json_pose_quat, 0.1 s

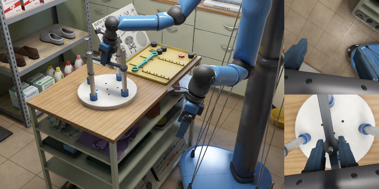R 661 -147 198, 21 -15 -97, -59 -81 -1, 28. L 376 450 232, 31 4 -95, -24 -96 -12, 94. Base. Camera 595 1431 1047, -6 -83 -56, -100 8 -1
{"right": {"position": [0.661, -0.147, 0.198], "rotation": [0.037, 0.942, -0.309, 0.125], "gripper": 0.028}, "left": {"position": [0.376, 0.450, 0.232], "rotation": [0.041, -0.979, 0.131, -0.150], "gripper": 0.094}, "base": [0.000, 0.000, 0.000]}

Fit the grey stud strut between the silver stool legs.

{"right": {"position": [0.660, -0.147, 0.179], "rotation": [0.037, 0.943, -0.309, 0.121], "gripper": 0.000}, "left": {"position": [0.379, 0.450, 0.231], "rotation": [0.041, -0.979, 0.131, -0.149]}}
